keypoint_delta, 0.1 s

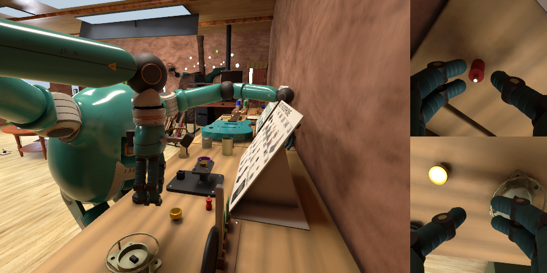R -105 217 365, 0 100 0, -5 0 -100, 25, tips 0 -22 146, 12 20 147, -12 20 147. L 363 285 877, 7 100 3, -92 7 -38, 24, tips 0 21 146, 12 -20 147, -12 -21 146. Base. Camera 328, 0 26 97, 100 1 0

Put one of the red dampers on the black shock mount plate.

R500500500500500496500500505t500500500i500500500m500500500 L500518500503499502495500499t500498500i500502500m500502500 B500500500
